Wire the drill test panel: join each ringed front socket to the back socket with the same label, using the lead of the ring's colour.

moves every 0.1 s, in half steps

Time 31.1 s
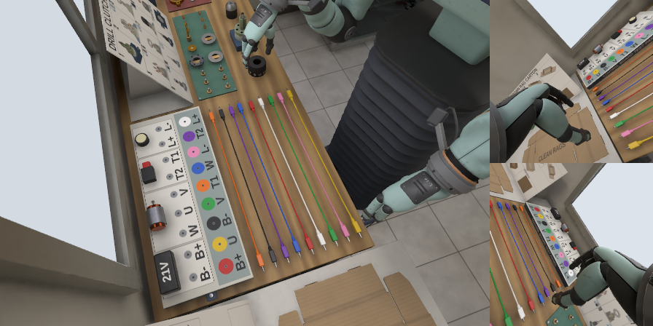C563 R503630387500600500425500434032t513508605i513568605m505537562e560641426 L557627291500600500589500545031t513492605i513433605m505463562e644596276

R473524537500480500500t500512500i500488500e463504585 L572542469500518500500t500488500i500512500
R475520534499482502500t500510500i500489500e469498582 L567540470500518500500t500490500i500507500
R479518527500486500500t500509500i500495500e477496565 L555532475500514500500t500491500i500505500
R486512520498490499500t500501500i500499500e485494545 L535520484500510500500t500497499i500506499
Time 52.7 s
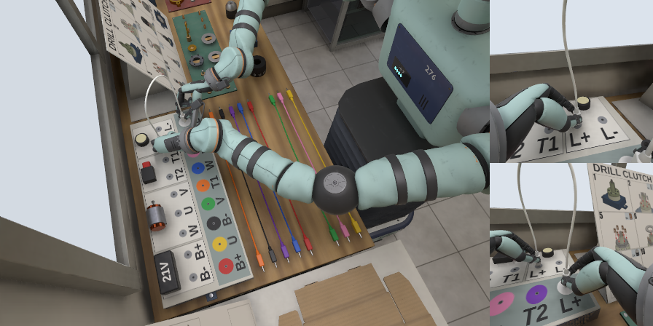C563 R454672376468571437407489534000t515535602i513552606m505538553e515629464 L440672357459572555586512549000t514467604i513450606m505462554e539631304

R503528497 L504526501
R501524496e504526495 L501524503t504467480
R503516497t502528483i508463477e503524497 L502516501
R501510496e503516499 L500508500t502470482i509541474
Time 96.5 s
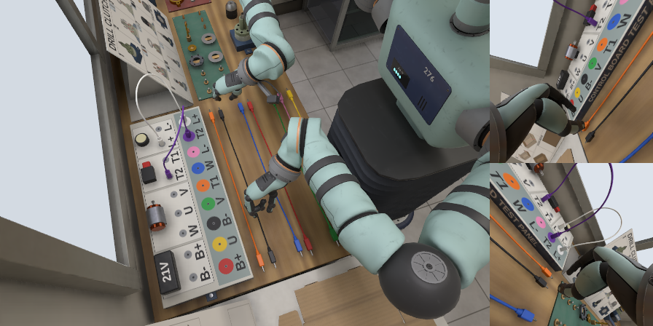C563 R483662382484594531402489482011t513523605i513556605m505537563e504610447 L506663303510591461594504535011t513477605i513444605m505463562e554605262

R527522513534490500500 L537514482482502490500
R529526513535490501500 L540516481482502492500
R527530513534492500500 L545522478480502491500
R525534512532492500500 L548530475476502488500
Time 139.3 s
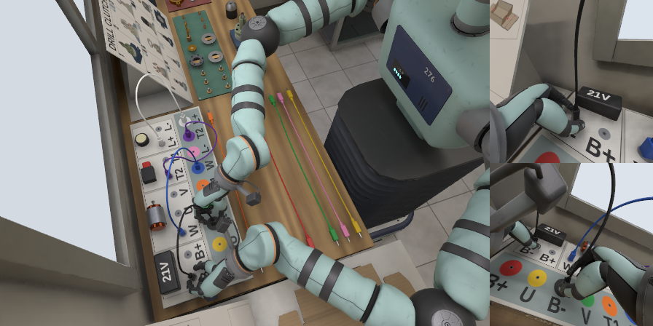C563 R477670301505593463401500488011t513523604i513556605m506536562e507622395 L468674271436572525537501593010t513477604i513444606m506464561e571629250

R500478513 L514482502
R500462525 L527464502
R507448530506498502500 L534448505494504494500
R519436525516498503500e492452504 L534436511486510485500
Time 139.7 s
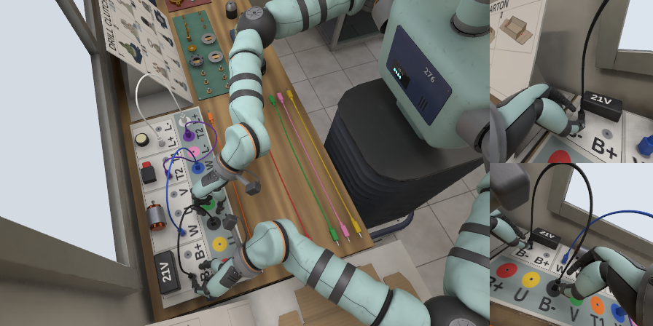C563 R477662305504593465401500487011t513523604i513556605m506536562e505618399 L472668271437574524538502592010t513477604i513443606m505464562e574625247

R526434519520498504500e499444489 L532432512479512481500e499444489
R529438513522496505500 L530436512478514478500
R527448515523496505500 L531446514476514476500
R524464522522496505500 L534460517476514476500
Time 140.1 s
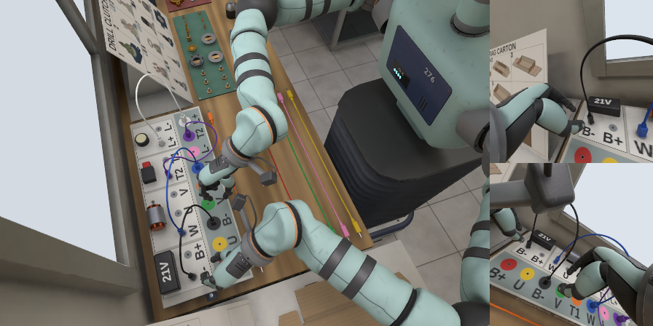C563 R483650309501598480401498485011t513523604i513556605m506536562e505606397 L480655273452586516548510587010t513477604i513443606m505464562e575614245

R519476531520496504500 L536476520476514478500
R517490539518498504500 L540490521476514478500
R517504552520498502500 L542500520478514476500
R517514571524496503500 L544508520478512476500
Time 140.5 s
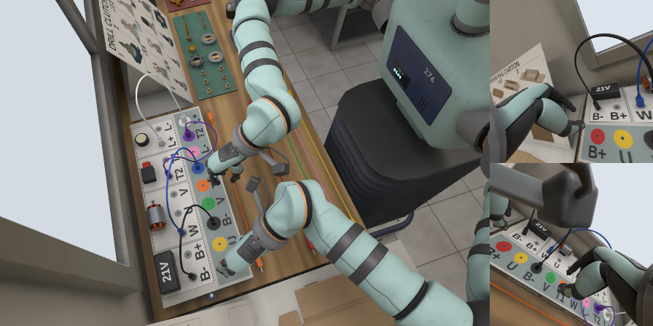C563 R486648318498600495402497482011t513523604i513556605m506536562e504601400 L489653277469595504560516579010t513477604i513443606m505464562e574609245

R520520582527494507500 L545510523476512478500
R520524588529496507500 L545512523476514478500
R522526591530496505500 L543512522478514476500
R522526589530496505500 L544512520478514476500
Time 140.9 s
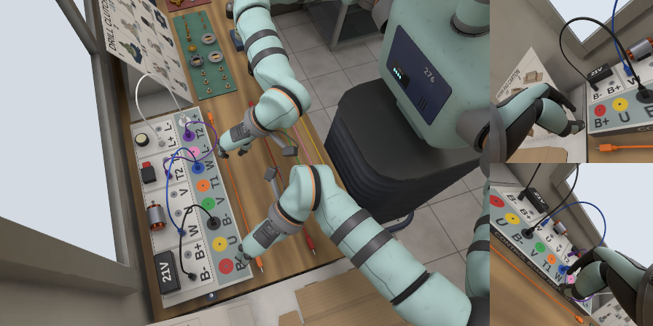C563 R490654337493598516403496478011t513523604i513556605m506536562e502598409 L499656281485598489570518569010t513477604i513443606m505464562e573607246

R520526588530496505500 L545514523476514478500
R520524588532496506500 L545514523476512478500
R520524584530496505500 L545514523478512476500
R518522575526496504500 L546514521478514476500
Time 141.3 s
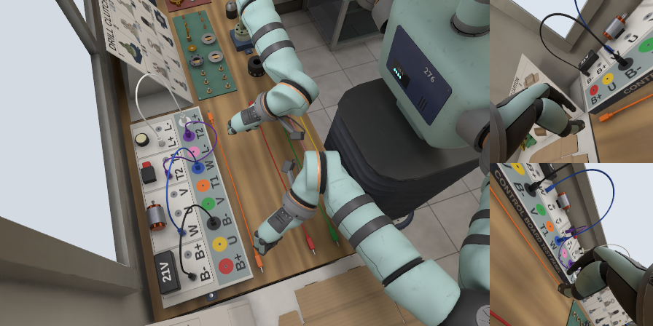C563 R494659357487592537404497473011t513523604i513556605m506536562e502594415 L510660284500596472580517558010t513477604i513444606m505464562e569606249

R517520564522498505500 L546516521476514478500
R513520557520498504500 L545518523476512478500
R513520552518498504500 L546522521476512476500
R513522552518498504500e497510510 L546528521478514476500
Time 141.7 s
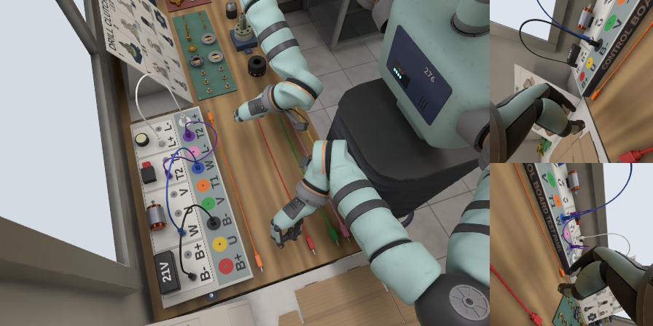C563 R497664370483585549404498471011t513523604i513556605m506536562e502593417 L520665288512588454588512546010t513477604i513444606m505464562e563605254

R514528555518498504500 L545532523479514479500e461492536
R515532557520498504500 L542532520479512479500e456486545
R513532557520498504500 L536530518481510481500e458486547
R514532555518498504500 L533528515484508484500e461488551
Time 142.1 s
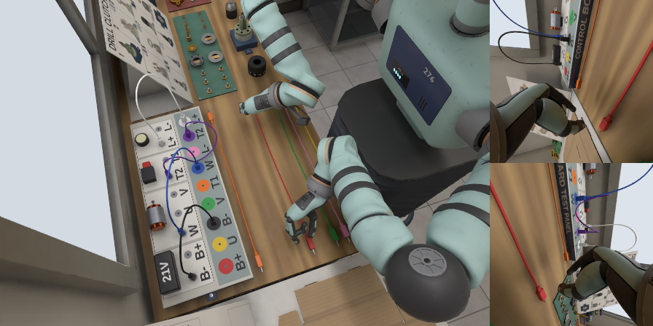C563 R499671383479577561405499468011t513523604i513556605m506536562e502595418 L529672292520577439593504536010t513477604i513444606m505464562e554601263

R513526546516498503500 L527522513487506488500e468490542
R509516532510498501500 L520514510492504491500e478494531
R505508516506500502500 L511506506495502494500e489498515
R505502506
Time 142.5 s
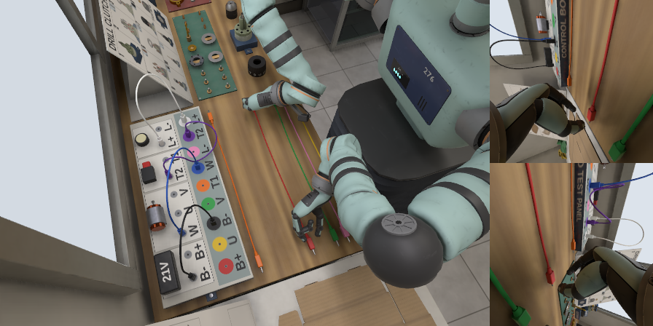C563 R501676391477571567405500467011t513523604i513556605m506536562e501597418 L533676293522571433595500532010t513477604i513444606m505464562e548599271

hold
hold
hold
L502498501
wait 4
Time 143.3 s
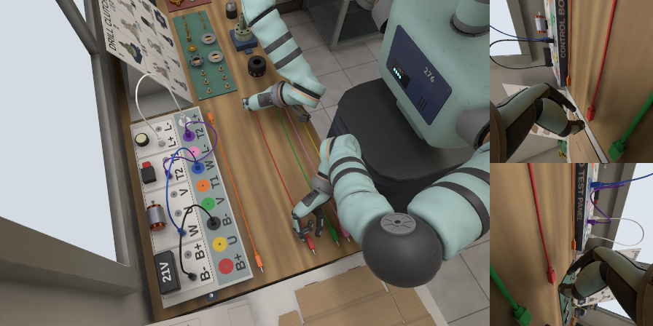C563 R501676391477571567405500467011t513523604i513556605m506536562e501597417 L534676293523571433595500532010t513477604i513444606m505464562e548599271

hold
R503498499 L504498501
hold
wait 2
R502504501 L502502501
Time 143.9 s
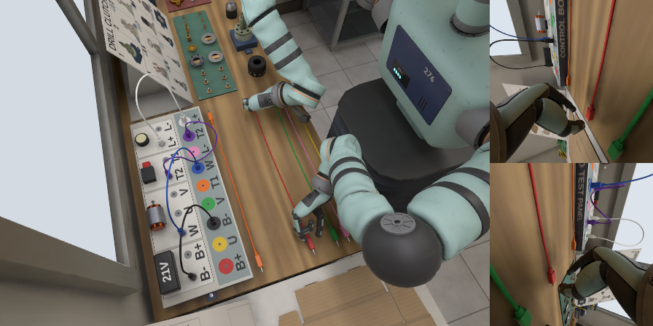C563 R501676390477571567405500467011t513523604i513556605m506536562e501597417 L534676293523571433595500532010t513477604i513444606m505464562e548599271

R504510501 L503510499
R502518501 L501520498
R502526501 L501526498
R502524501 L502524501
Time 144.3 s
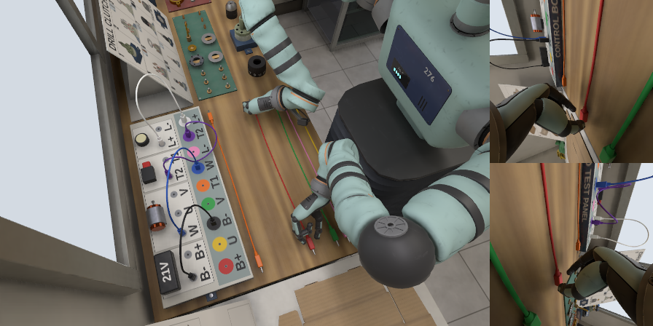C563 R501681391477570567405500468011t513523604i513556605m506536562e501601416 L534681293523571433595500532010t513477604i513444606m505464562e548603271

R502516501 L502516501
R504508501 L502508501
R504502501 L504502501
hold
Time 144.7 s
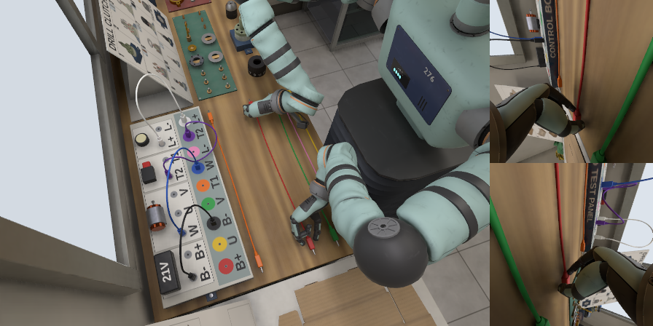C563 R501683391477570567405500468010t512523604i513556605m506536562e501604415 L534683293523571433595500532010t513477604i513443606m505464562e547606271

R502498501 L502500501t500501500
Rt500503499i500497499 Li500501499
R502498501500502500500t501507498i501493498m500500498
Rt501505499i501495499m500500497 Li500501500
Lt501500500
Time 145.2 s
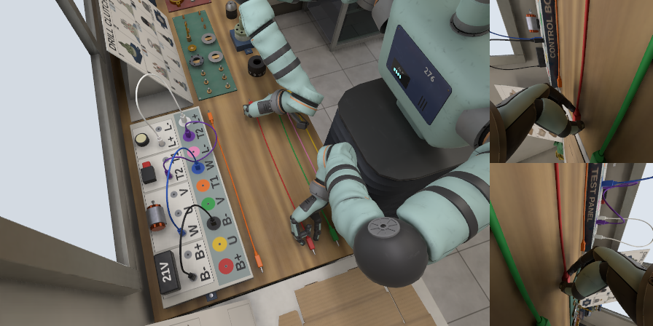C563 R501683391478571567405500468004t513528603i513551604m506536560e501604415 L533684293523571433595500532010t512477604i512444605m505464562e547606271

Rm500500497 Lt501494499i501506499m500500499
Lt502489497i502511497m500500497
Rt500501500i500498500m500500497 Lt502487497i503513496
Rt500502500i500497500 Lt501490497i502510497m500500497
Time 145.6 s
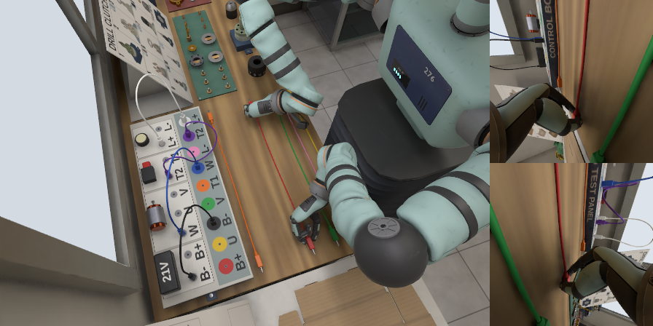C563 R501683391477571567405500468003t513528603i514551604m506537557e501604415 L533684293523571433595500532001t513470603i513449604m505464559e547606271

Rt500503499m500500498 Lm500500497
Rm500501498 Li501509497
Ri500497499 Lm500500497
Rt500503500 L504498501t501493498i502510497
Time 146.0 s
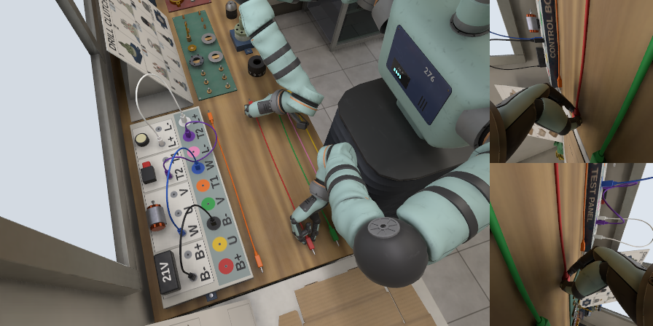C563 R501683391477571567405500468003t513529603i513551605m506537555e501604415 L533684293523571433595500532000t513469603i513449604m505464556e547606271

R502492501498500499500 L504490501504498501500i502510497m500500498
R503482499492500498500 L502482501507498504500
R498470493484502497500i500497499 L496470492512496510500t501493498i501507498m500499498
R492462485477502495500i501496499 L492462487519492514500t501497499i500503499e542490448
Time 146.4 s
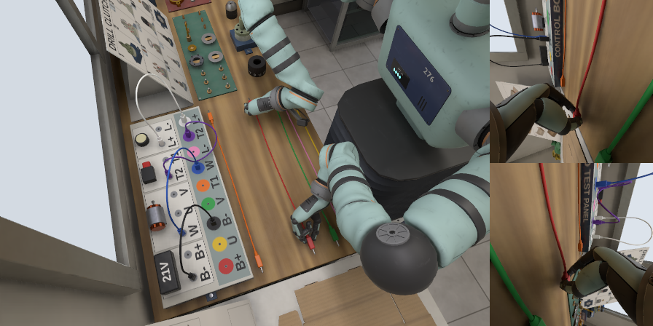C563 R501680390479575563405499469002t513529604i513550604m506538555e501601419 L533680292521575437594502534001t513470603i514450604m505463554e550603268

R488460479471502493500 L488462484524490518500t500498500i499502500e551492439
R484462476466504494500t500504499 L488464479525488521500m500500501e558494437
R485466474468504494500 L484464476527488521500i500503499e562492442
R484464472468504494500 L481460473527490521500t501496499i501505499
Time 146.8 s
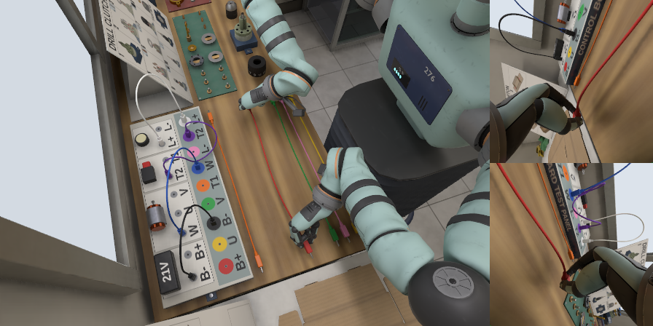C563 R498673384485589544404498472002t513529604i514550604m506538555e502598432 L529673288514588455590508543002t513471604i513449605m505463554e563601254

R482460469468504494500t501504499 L481458473525490521500
R482456465470504495500t501505499i500496499 L479456474525490521500
R479452460468502494500t501504499 L476456476525490521500t500496499
R477448455466502494500 L478456476524490518500t500495499
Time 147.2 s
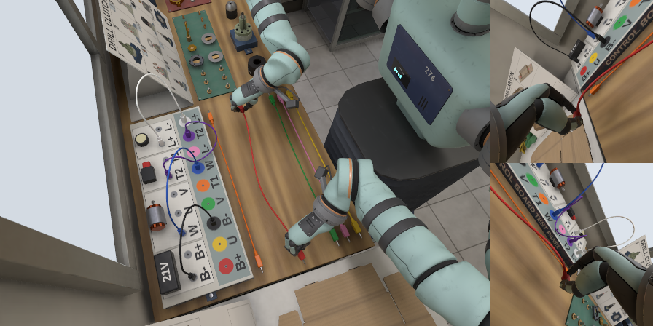C563 R493664375491597522403496475002t513529604i513550605m506538555e503596440 L524664283502597474585512552002t513471604i514450605m505463554e577597245

R477450455466504494500t501505499i501495499 L476452476524490518500
R480452456469504492500t500506498i501494498 L474446475525490521500
R481448454473504493500t500507498i501492498m500500499 L474440477524490522500
R480444450472502495500t500509497i501491497 L472434483525490521500
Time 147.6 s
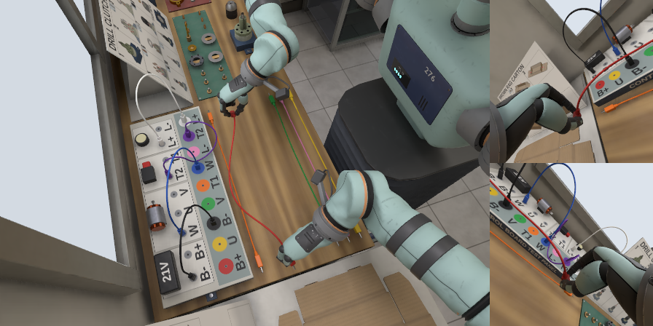C563 R488653363497600499402496479001t513529604i513550605m506537554e504594442 L517653278489599493578513561001t513470604i513450605m505463554e589593241

R480438443472502495500t501510497i502490497m500500499 L474432490524490518500
R479434439474504496500t502511496i502489496 L478434495522492517500
R479430435472504495500m500500499 L482440498518492516500
R479426433472502495500t502512496i502488496 L484446499515492513500
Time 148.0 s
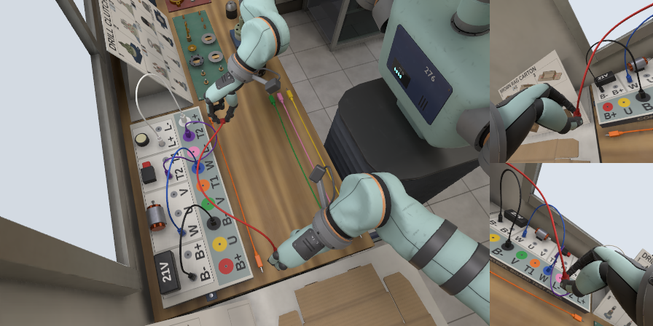C563 R483639349501598478402497482001t513530604i514550605m506537553e504592438 L511639276476597508572512568001t513470604i513450605m505463554e596589240

R479426435472502495500 L481446500517494512500
R479430435474502496500 L479440500519494514500
R477438428474502496500 L471436499520490517500
R477448421474504496500 L462436501523490520500t500495498i500506498
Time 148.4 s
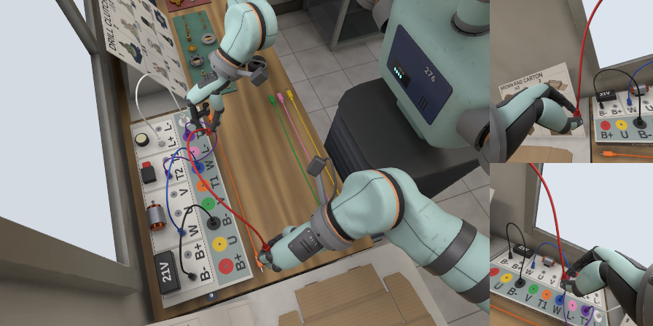C563 R478624332504591460401498484001t513530604i514549605m506537553e503590429 L505626276465592520567509574001t513470604i513450605m505463554e597587241

R474464416478504497500 L454452500525490521500t501493498i501507498
R470478409480502498500 L452470499524490518500t501492497i501509497m500500499
R469492404480502498500 L465484499515494513500t501491497i502510496
R470502402482502498500 L483494501506498506500t501489497i502511496m500499499e489500503
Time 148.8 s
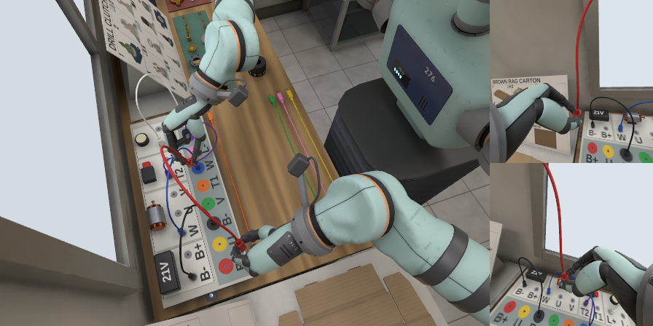C563 R471618311507584446401499486001t513530604i514549605m506537553e503594412 L495619276453582531561505579001t513470604i513450605m505463553e594588241

R471506405484502499500 L493498502503498503500t501491497i502509497
R473508407485502500500 L491502503503498505500t500495499i500505499
R477526415485502500500 L472524502510496509500i500504499m500500501
R479550428485504500500 L456548501517494514500t500496499
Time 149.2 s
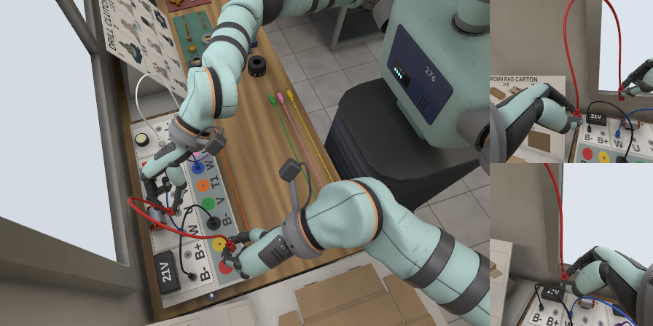C563 R465621290508577437401500487001t513530604i514549605m506537553e508599391 L491621276448579534559503581002t513470604i513450605m505462553e591589241

R484574457487502500500 L466574502513494511500t501495498i501506498
R495590484492502499500 L486588504508496507500t501493498i501508498
R502594501494502500500t501509497i500490496 L498592506505498506500t501495498i501506498
R505592506t500506499i500494498 L503592505503498505500t501495499i501505499e489546496
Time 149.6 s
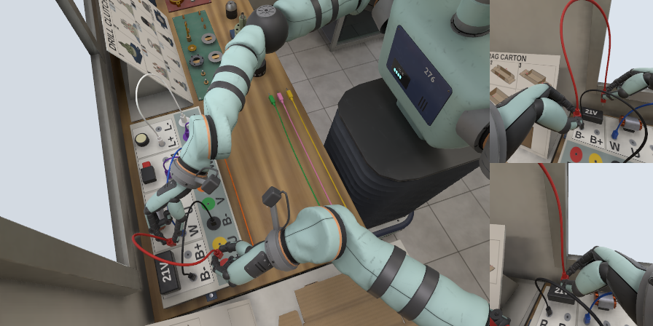C563 R462640283508573432401500489001t513530604i514549605m506537553e510611386 L486640276443572538556501583001t513470604i513450605m505462554e587599240

R505592504496500501500t500504499i500495498m500500501e505550497 L505590504503500503500i501505498
R503588503494500498500 L504586501t500495499
R503570505 L502572501502498501500m500501501
R503552505m500500501 L501552503
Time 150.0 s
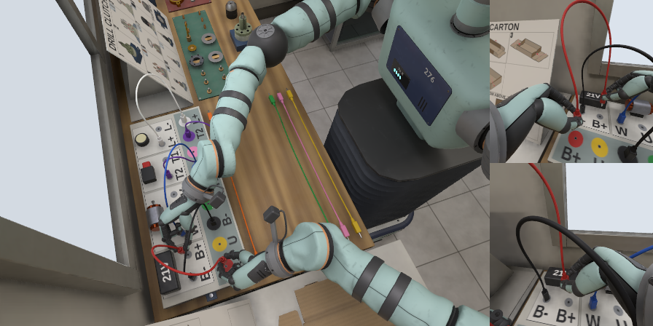C563 R463659283508571430401501489002t513529604i513550605m506537553e511622386 L486659276441571540556500583002t513471604i513450605m505462554e585609240

R503534505 L503532503
R503520505 L503518503
R505506504 L501508503
hold
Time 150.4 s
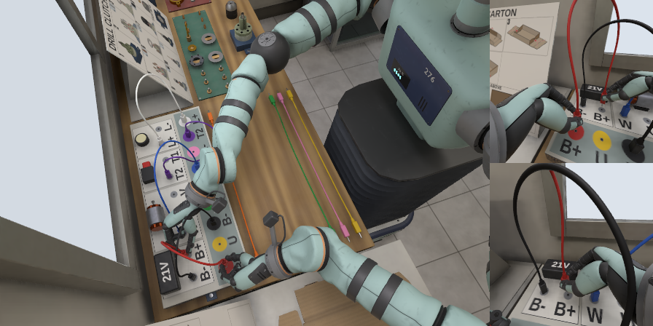C563 R463665283508571430401501489002t513529604i513550605m506537554e512625385 L486665276441571539555499583001t513471604i513450605m505463555e585613240

hold
hold
hold
R503496503
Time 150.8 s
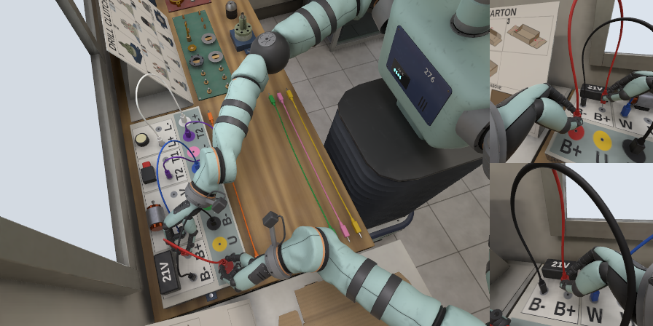C563 R463665283508571430401501489002t513529604i513550605m506537554e512625385 L486665276441571539555500583001t513471604i513450605m505463555e585613241

hold
L501494503
hold
hold
hold
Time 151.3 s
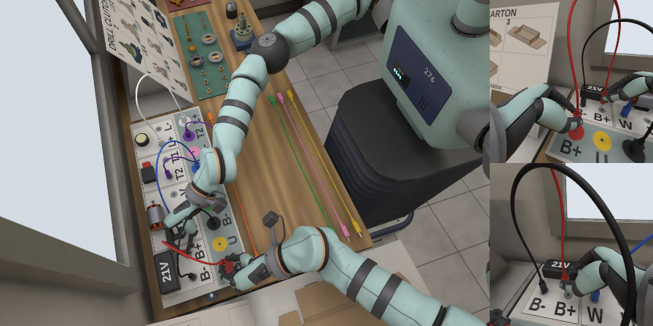C563 R463665283508571430401501489002t513529604i513550605m506537554e512625385 L486665276441571539555500583001t513471604i513450605m505463555e585613241

R502500507496500501500 L501500503
R503504511492500499500 L501504503498500499500
R503508511492500498500 L499510504
R501510509494500498500 L499514504
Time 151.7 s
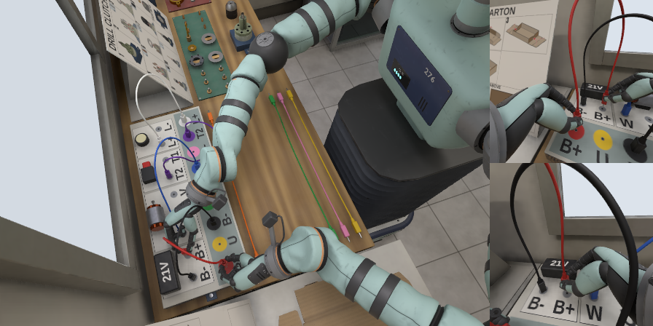C563 R463667284509568427401501489002t513529604i513550605m506537554e511627387 L486667276441571539555500583001t513471604i513450605m505463555e584614241

R503512505 L501512503
R503510503 L503508503e499520502
R503504503 L503504503e499518502
R505502504 L502502501
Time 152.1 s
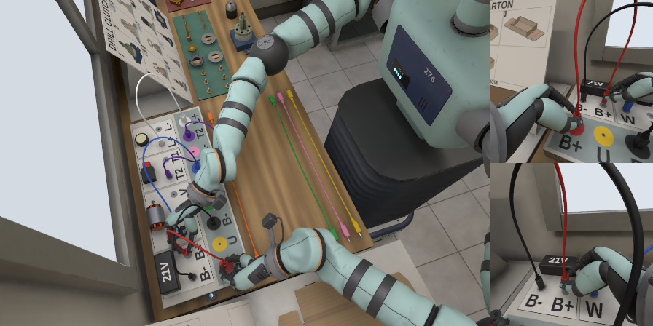C563 R462669285509567426401501489002t513529604i513550605m506537554e512629387 L486669276441571539555500583001t513471604i513450605m505463555e584617241

Rt500507498i501493498
Rt500508498i501492498
Rt500510497i501491497m500500499
Rt501511497i502489497
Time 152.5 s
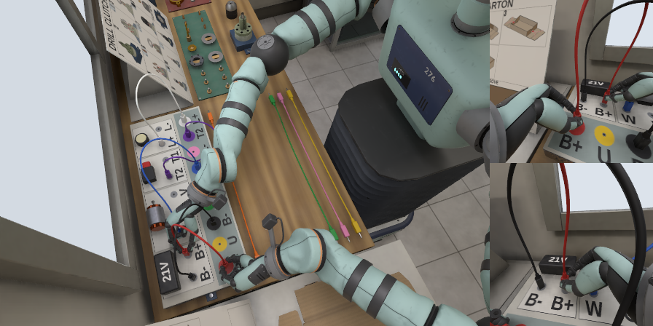C563 R463669285509567426401501489001t513530604i513549605m506537554e512629387 L486670276441571539555500583001t513471604i513450605m505463555e584618241

Rt501512496i502488496
hold
Ri502487495
hold
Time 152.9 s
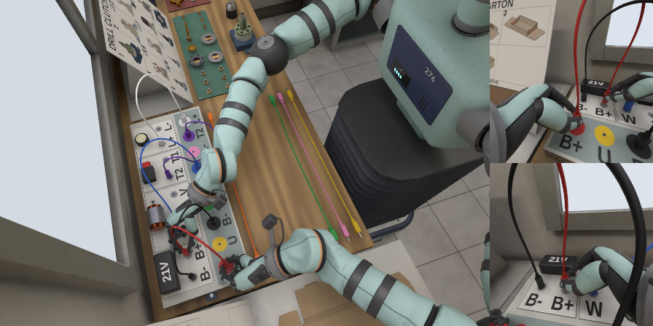C563 R463669285509567426401501489001t513530604i513549605m506537553e512629387 L486670276441571539555500583001t513471604i513450605m505463555e584618241

hold
R504500501t501516494i503484494 L501498503t501492498i500506499
Rt502527487i505474486 L501500504t502487495i502511496
R506506500t504534480i507468479 L501506504t502483493i503515494
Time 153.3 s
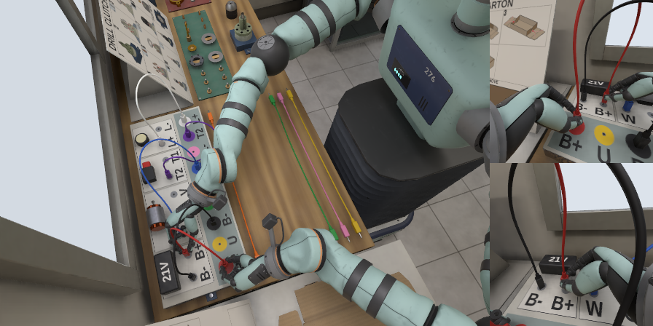C563 R463670285509567426401501489000t513530604i514548605m506537553e512629387 L486670276441571539555500583000t513469604i514450605m505463555e584618241

R506514500 L501512503t502481492i503520492m500499499e499520502
R506520502t505534480i507467478 L501518503t502478489i503523489e501528503
R506524502i507467479 L501520504t503475487i502526486e499528504
R504528499 L498522506t504473485i499529483m500500499e496526505
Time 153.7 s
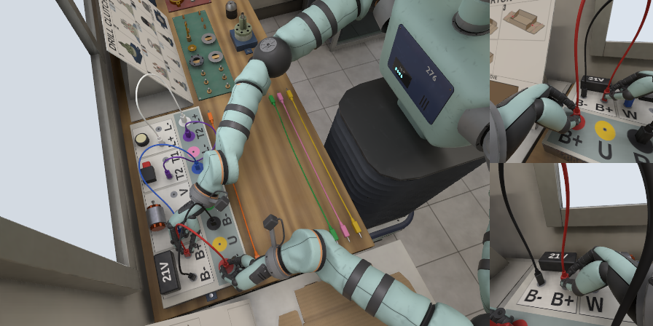C563 R463673285508567426401500489000t513532604i514549605m506537553e513630386 L486673277441571539555500583000t512466602i515449605m505462554e585622241

R505530497 L499522504t507472484i504533479e498528506
R505512497 L499514502t506472483i506535478e501524503
R505500497 L499508502t505471483e499516502
R505496497 L499502502e499508502
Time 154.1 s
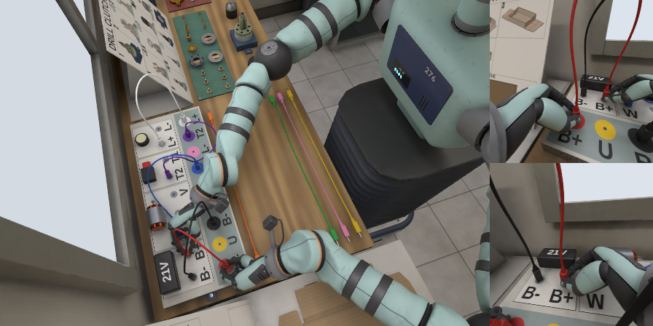C563 R463674285509567426401501489000t513532603i514549605m506537553e514632386 L486674277441571539555501583000t512466602i514449605m505462553e586625241

R504494499 L499500502
R504494499 L501500503501500498500
hold
hold
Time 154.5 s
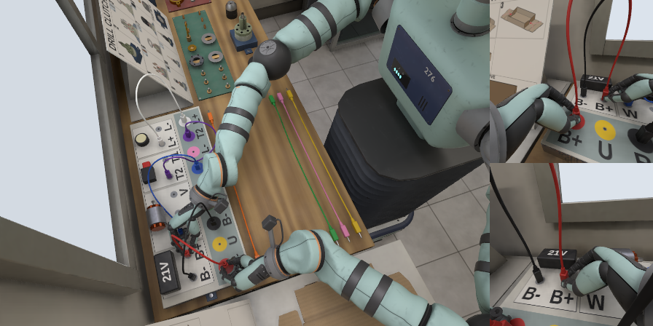C563 R463674284509567426401501489000t512532603i513549605m506537553e513631386 L486674277442571539555500583000t512466602i514449605m505462553e586625241

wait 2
Rt505526487i506473485
Rt502509497i502490497
Rt500499500i500501500
Rt500499500i500501500
Rt500498500i500501500
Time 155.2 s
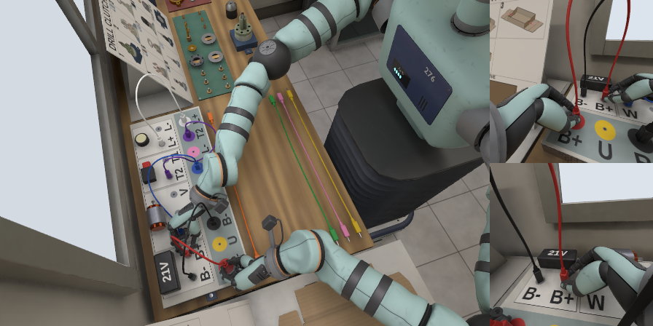C563 R463674284509567426401501489002t511530604i513552606m506537553e513631386 L486674277442571539555500583000t512466602i514449605m505462553e586625241

Rt500498500i500501500
Rt501494500i500504500m500500501
Ri500505499m500499504
hold
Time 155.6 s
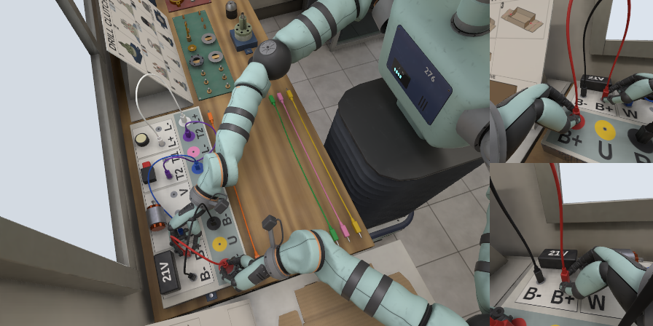C563 R463674284509567426401501489008t512525604i513555606m506537554e513631386 L486674277442571539555500583000t512466602i514449605m505462553e586625241

Ri499501500m499500505
Rm499500505
R501494503504494501500m500500502
R499488502506488502500t500499501i500499500m500500502
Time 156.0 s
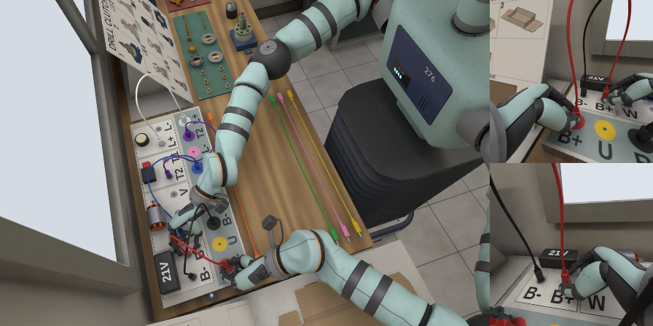C563 R463674284510568427401501487010t512524604i512557606m505536560e513630385 L486674277442571539555500583000t512466602i514449605m505462553e586625241

R500488500506486502500m500500502
R501490498506488502500
R500492500504492501500
hold
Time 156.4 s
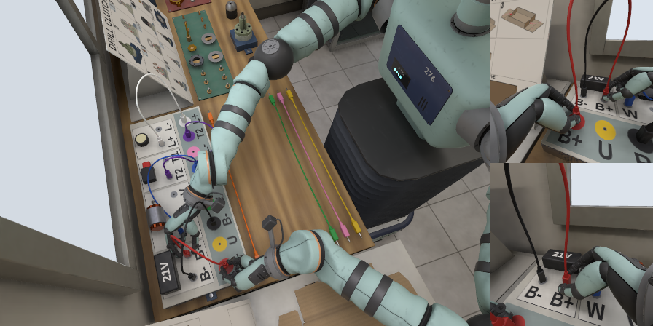C563 R463672283516571431402500478011t512523605i513556605m505536562e514628383 L486674277442571539555500583000t512466602i514449605m505462553e586625241

hold
hold
hold
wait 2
R504496508
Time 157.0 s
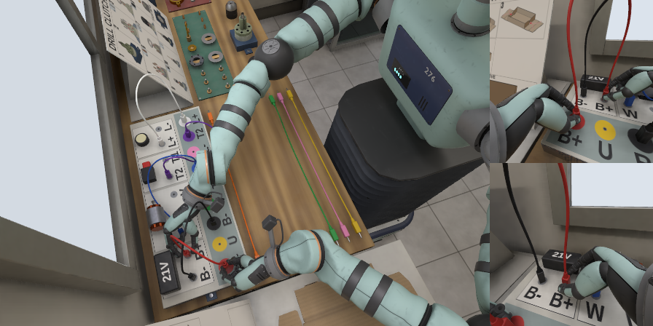C563 R462672284516571431402500478010t512523605i513556605m505536562e514628383 L486674277442571539555500583000t512466602i514449605m505462553e586625241

Re494494505
Lt506470482i506534479
R505496504
hold
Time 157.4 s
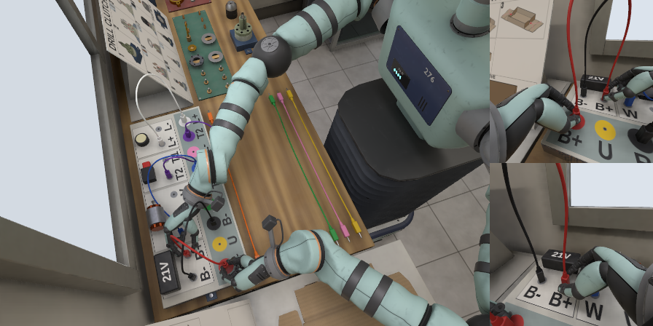C563 R463672284516571431402500478011t512523605i513556605m505536562e513627384 L486674277442571539555500583000t512466602i514449605m505462553e586625241

Rt500504500i500497500
R503496505t500506500i500495500
Ri500494500
Rt501506500i501494500
